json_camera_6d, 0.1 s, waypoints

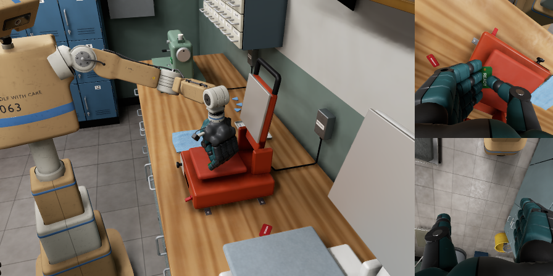R -650 386 857, 1 83 55, 90 -25 36, 156, tips 0 -96 181, 43 93 184, 14 93 184, -14 93 184, -43 93 184. L 37 80 1321, 2 84 54, -69 -38 62, 9, tips 0 20 180, 43 -15 184, 14 -15 184, -14 -15 184, -43 -15 184. Camera 1002, -1 -83 -55
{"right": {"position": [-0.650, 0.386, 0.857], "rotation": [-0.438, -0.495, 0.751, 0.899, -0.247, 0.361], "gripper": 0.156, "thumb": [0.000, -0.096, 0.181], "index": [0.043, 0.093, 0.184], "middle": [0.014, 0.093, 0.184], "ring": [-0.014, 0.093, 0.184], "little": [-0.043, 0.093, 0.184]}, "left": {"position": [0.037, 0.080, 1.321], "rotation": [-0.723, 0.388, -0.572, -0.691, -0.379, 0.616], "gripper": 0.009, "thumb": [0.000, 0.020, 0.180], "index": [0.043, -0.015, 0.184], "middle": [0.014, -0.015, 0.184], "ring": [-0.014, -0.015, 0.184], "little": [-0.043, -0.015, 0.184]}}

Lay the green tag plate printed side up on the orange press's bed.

{"right": {"position": [-0.650, 0.387, 0.856], "rotation": [-0.437, -0.493, 0.752, 0.899, -0.247, 0.361], "gripper": 0.156, "thumb": [0.000, -0.096, 0.181], "index": [0.043, 0.093, 0.184], "middle": [0.014, 0.093, 0.184], "ring": [-0.014, 0.093, 0.184], "little": [-0.043, 0.093, 0.184]}, "left": {"position": [0.041, 0.040, 1.378], "rotation": [-0.677, 0.408, -0.612, -0.736, -0.358, 0.575], "gripper": 0.000, "thumb": [0.000, -0.001, 0.170], "index": [0.043, -0.006, 0.180], "middle": [0.014, -0.006, 0.180], "ring": [-0.014, -0.006, 0.180], "little": [-0.043, -0.006, 0.180]}}
